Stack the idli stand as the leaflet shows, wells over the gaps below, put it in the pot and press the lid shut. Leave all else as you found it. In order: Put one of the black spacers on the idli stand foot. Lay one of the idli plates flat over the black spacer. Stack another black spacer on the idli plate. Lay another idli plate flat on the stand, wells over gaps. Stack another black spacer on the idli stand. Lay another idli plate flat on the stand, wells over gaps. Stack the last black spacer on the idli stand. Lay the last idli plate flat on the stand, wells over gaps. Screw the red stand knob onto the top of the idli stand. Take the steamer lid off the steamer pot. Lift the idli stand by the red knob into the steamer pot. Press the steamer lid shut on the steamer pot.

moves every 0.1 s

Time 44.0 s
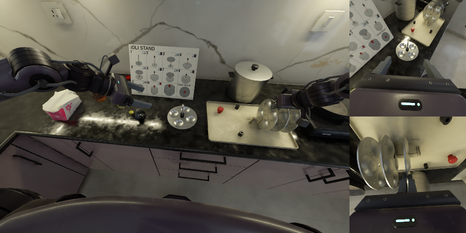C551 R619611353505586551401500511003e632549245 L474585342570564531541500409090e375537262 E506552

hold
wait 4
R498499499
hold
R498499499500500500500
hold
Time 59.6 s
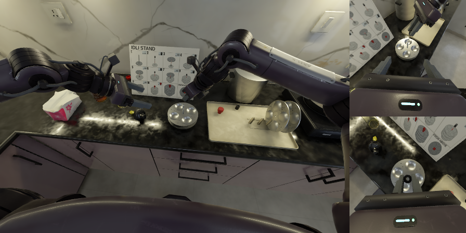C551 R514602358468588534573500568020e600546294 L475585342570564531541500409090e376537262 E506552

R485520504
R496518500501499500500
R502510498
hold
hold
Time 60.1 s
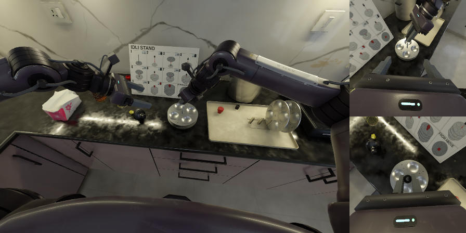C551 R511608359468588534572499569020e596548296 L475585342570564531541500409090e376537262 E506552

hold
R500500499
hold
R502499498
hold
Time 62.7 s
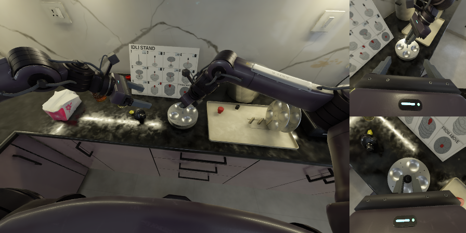C551 R512615359468588534572499569020e597552296 L475585342570564531541500409090e376537262 E506552

R501527499
R501523499
R501517498500500500514
R501508498
hold
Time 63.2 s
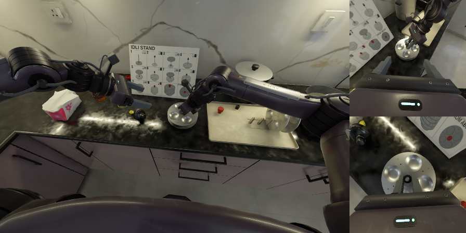C551 R512626359468588534572500569020e597557295 L475585342570564531541500409090e376537262 E506552

hold
hold
hold
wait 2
R504487496
R508475492500501501500
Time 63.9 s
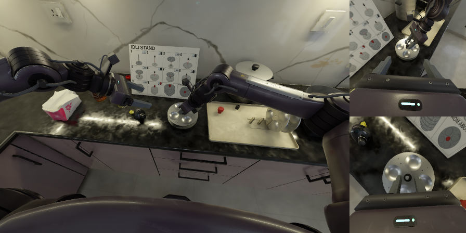C552 R513623358468588534572500569034e597556295 L475585342570564531541500409090e376537262 E506552

R511467489499505502500
R513466488498510504500
R515470490496520507500
R518476492494530510496
R522479493493534512500
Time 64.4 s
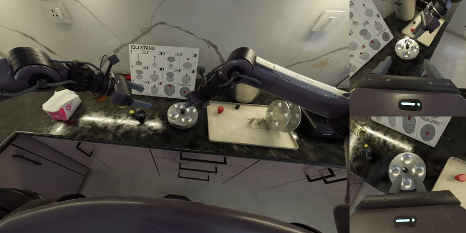C551 R520608354470587539589511544034e605552290 L475585342570564531541500409090e376537262 E506552

R526481494493535513490
R529483494493535513500e516493486 Le501496502
R531484494493535513500e517486483 Le501496502
R534486494494534514500e518485481
R535488494494534514500e517487480
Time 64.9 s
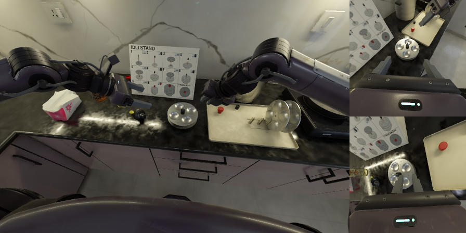C551 R538599351477585547588539473024e615547281 L475585342570564531541500409090e376537262 E506552

R537489495494535514500e515492481
R538491495494535514500e514495481
R539493496494534514500e514492479
R541494496495535514500
R541495496495535514500
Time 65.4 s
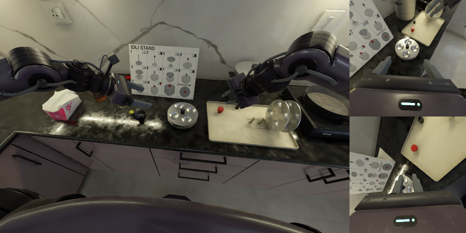C551 R559594349487586550539551423024e623543269 L474585342570564531541500409090e376537262 E506552

R542496496495534514500e510498481
R543497496495534514500e509495481
R543498496496535514500e509500481
R544500496496535514500e507504484
R545500497496534514500e507503483
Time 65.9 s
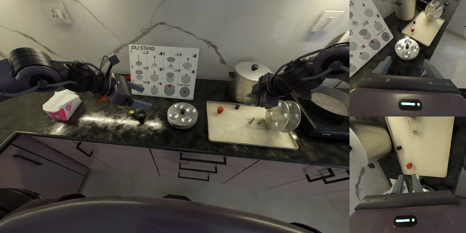C551 R583594348495588548470545416024e629544258 L474585342570564531541500409090e376537262 E506552

R545501497497534515500
R545502497497535514500
R545502497497535514500
R545502497497535514500
R546503497497534514500
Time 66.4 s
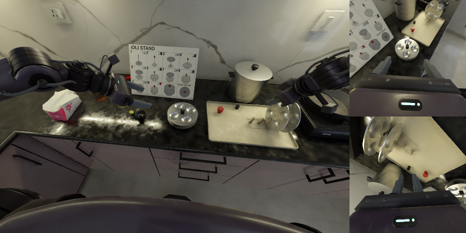C551 R608595347501590543415524454024e631546250 L474585342570564531541500409090e376537262 E506552

R546504497498534514500
R544504497498534513500
R541504497498532512500
R532503497499525509500
R522501498500517506500
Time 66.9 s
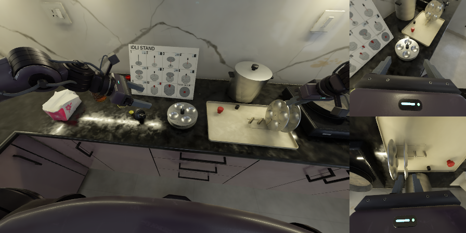C551 R628598346504592539400503504024e632547248 L474585342570564531541500409090e375537262 E506552

R511499499500508503500
R502499499500502501500
hold
hold
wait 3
R498499499
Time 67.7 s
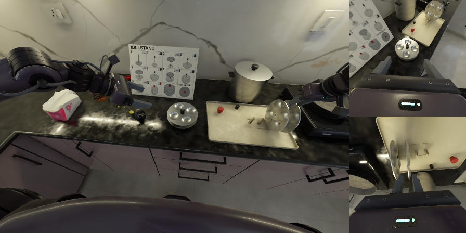C551 R631598346504592538401500511024e632547248 L474585342570564531541500409090e375537262 E506552

hold
hold
hold
R499507502
R500516506
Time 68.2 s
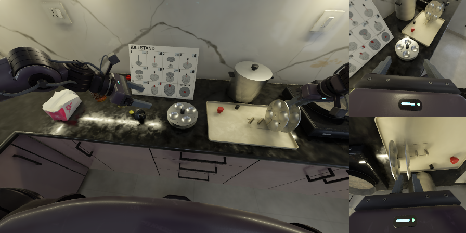C551 R631600347504592538401500511024e632547248 L474585342570564531541500409090e375537262 E506552

R501521508e498501507
R501522509
R500519508500501500500
R499514505
R499506502
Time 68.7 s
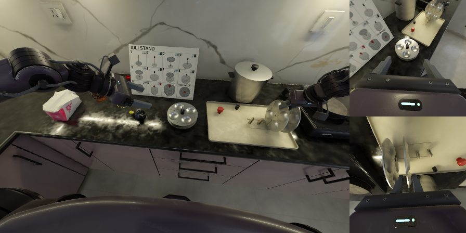C551 R631611351504592538401500512024e631549251 L474585342570564531541500409090e375537262 E506552

hold
hold
R500499498500500500476
hold
hold
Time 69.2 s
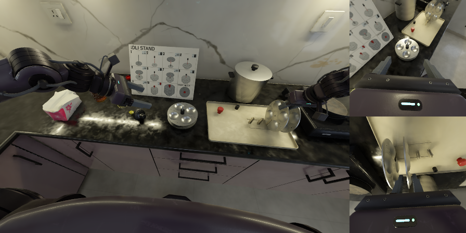C551 R631611351504592538401500512024e631549252 L474585342570564531541500409090e375537262 E506552

R499499499
hold
hold
hold
hold
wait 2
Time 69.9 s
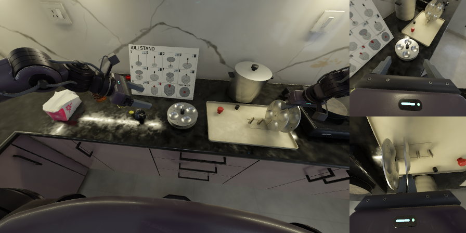C551 R631611351505592538401500512003e631549252 L474585342570564531541500409090e375537262 E506552

R499486499
R499473499
R499462499
R497458499501499499500e497485506
R491457500505494496500e500484495
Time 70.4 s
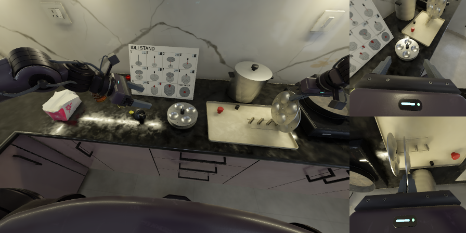C551 R630594352505592539400501510003e630545253 L474585342570564531541500409090e375537262 E506552

R483461501511488492500e503492487
R471468500516482487500
R458473500519478485500
R450480500520477484500
R447486500520478485500
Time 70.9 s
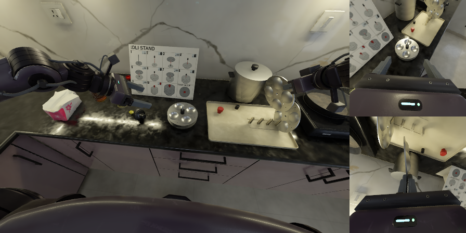C551 R610580353507572569407529478003e633546240 L474585342570564531541500409090e375537262 E506552

R446490499519478486500
R445493498519479486500
R445497498519479486500
R445500497518480486500
R446503496517481487500
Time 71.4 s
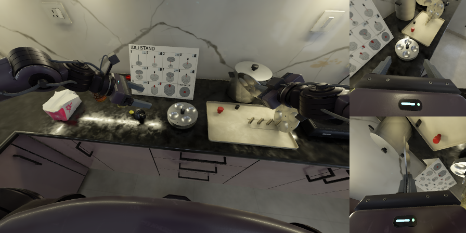C551 R580578352491544589432562462003e634550230 L474585342570564531541500409090e376537262 E506552

R445506496517481487500
R446509496517481487500
R447511496517482487500
R448513495517482488500
R449515494516482488500
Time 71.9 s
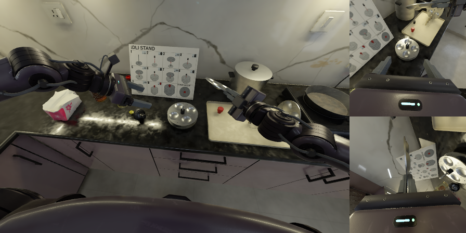C551 R554583350469522592459585466003e634553236 L474585342570564531541500409090e376537262 E506552

R450518494516483488500e494513539
R450520494517483488500
R451521494517483488500
R454526493516483488500
R460529493516483489500
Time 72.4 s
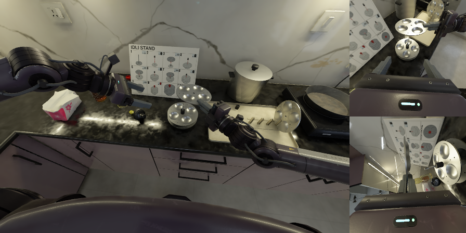C551 R525597347440504580491599489003e628563256 L474585342570564531541500409090e376537262 E506552

R468532493515485490500
R482528496510491493500
R494522498504496497500
R500511498
hold
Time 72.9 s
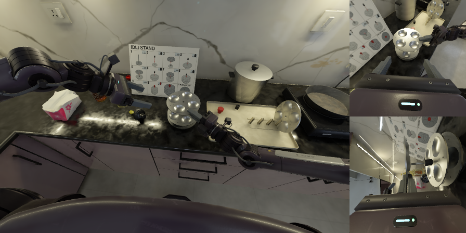C551 R518608345431500572500600500003e623570264 L474585342570564531541500409090e376537262 E506552

hold
hold
hold
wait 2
R501499500
hold
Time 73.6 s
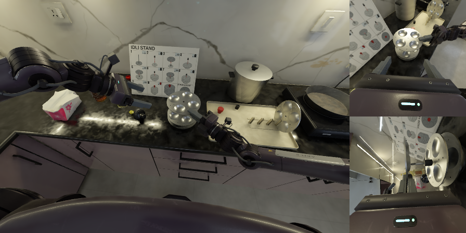C551 R518608346431500572500600500003e623570264 L474585342570564531541500409090e376537262 E506552

R501498499
hold
hold
R500501499
R500503499
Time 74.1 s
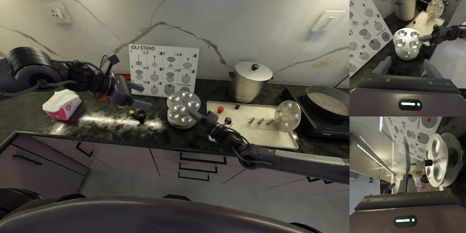C551 R518609346431500572500600500003e623570264 L474585342570564531541500409090e376537262 E506552

R500504499
R500505499
R501505498e497500505
R501505498e497500505
R500504499e498503502
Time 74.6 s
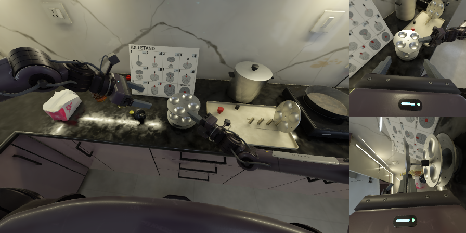C551 R518612346431499572500600500003e622571265 L474585342570564531541500409090e376537262 E506552

R500505499e498504502
R500507499
R500499499500500500500
R500499499499500499500
hold
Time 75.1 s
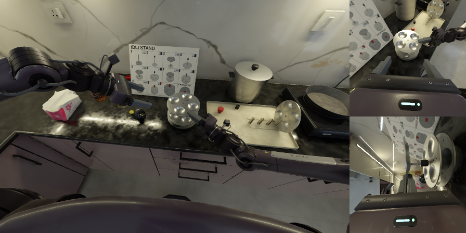C551 R518612346431499572500600501003e622572266 L474585342570564531541500409090e376537262 E506552

hold
R501498499
hold
R501498499500500500500
R501492499
R500485499500501500500
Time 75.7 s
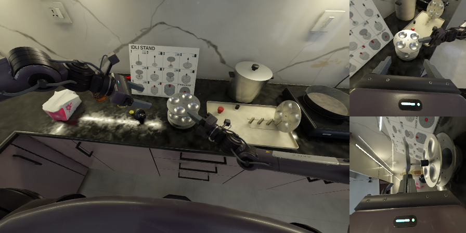C551 R518611346431500572500600500003e622571265 L475585342570564531541500409090e376537262 E506552

R500487499
R500494499500500500500
R500498498
hold
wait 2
R500500499
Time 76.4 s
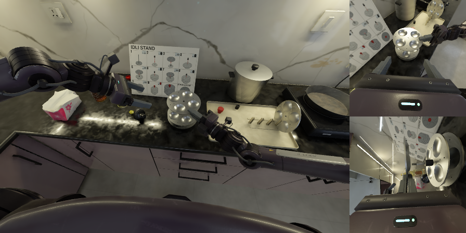C551 R518607346431500572500600500003e623570264 L474585342570564531541500409090e376537262 E506552

R500502499
R500504498
R500505498
R500505498
R501505499
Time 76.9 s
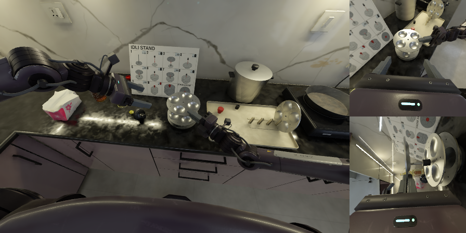C551 R518610345431500572500600500003e623571265 L474585342570564531541500409090e376537262 E506552

R501504499
R500504499
R500505499
R500505499
R501504499
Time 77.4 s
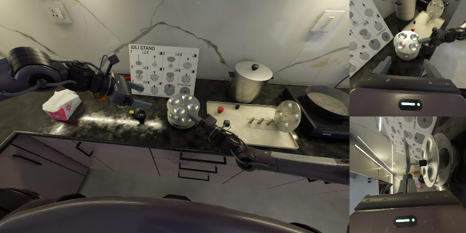C551 R518613345431500572500600500003e622573265 L474585342570564531541500409090e376537262 E506552

R501502499
hold
hold
R500508499
R500517499
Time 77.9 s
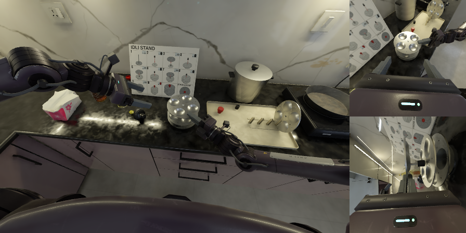C551 R518615346431500572500600500003e621574266 L474585342570564531541500409090e376537262 E506552

R500520498
R501524498497500498511
R501521498
R500502500
hold
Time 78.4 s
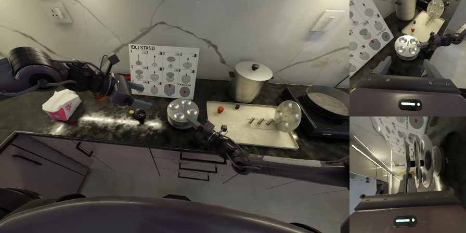C551 R518622345431500572500600500003e619578266 L474585342570564531541500409090e376537262 E506552

hold
hold
hold
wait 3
R501500498
hold
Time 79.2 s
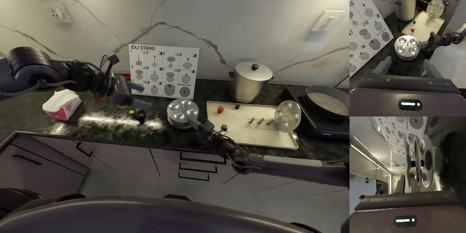C551 R518622345431500572500600500014e619577267 L474585342570564531541500409090e376537262 E506552

hold
R500500499
hold
R501499497e499498503
R509499489
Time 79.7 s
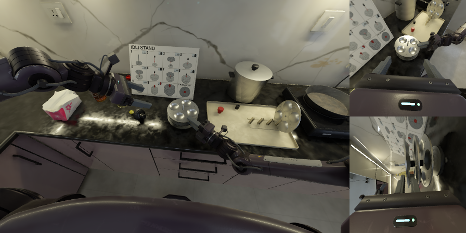C551 R518623344431500572500600500014e619577267 L475585342570564531541500409090e376537262 E506552

R519499481500500499500
R528501478499500493500
R534502481498500485524
R542504494496500475500
R549506507494499468500
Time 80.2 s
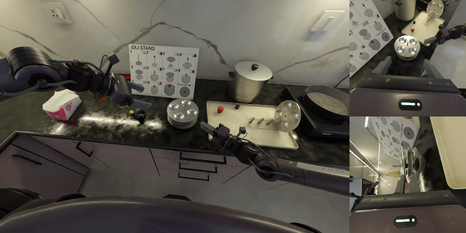C551 R537624338435523572529596495014e629565253 L474585342570564531541500409090e376537263 E506552

R552506516493498467500
R551505521492497467500e506473488
R550504525492497468500
R549504528492497469500
R548504529492497471500
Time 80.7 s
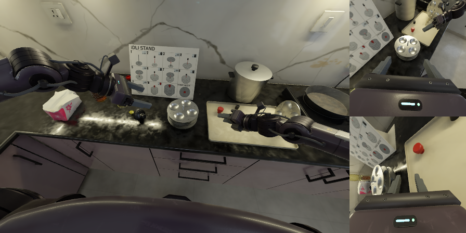C551 R564627351458566563578561487038e632552248 L474585342570564531541500409090e376537262 E506552

R547502530492497472500
R546501531492496472500
R544500532492496473500e482482542
R542500531493497475500e478482543
R540499529494498478500
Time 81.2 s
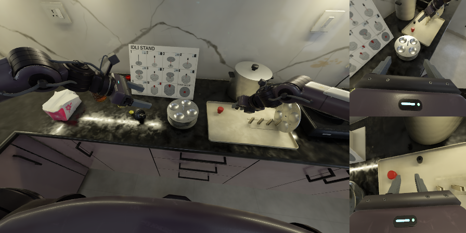C551 R589627369493586551598516488038e624544266 L474585342570564531541500409090e376537262 E506552

R531500522495498483500
R521500514496498488500
R511500507498499493500
hold
hold
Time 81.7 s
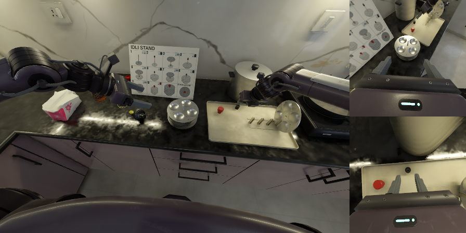C551 R597627375505588547599500489038e618541275 L474585342570564531541500409090e376537262 E506552

hold
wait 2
R499500499
R499500499
R500500499
hold
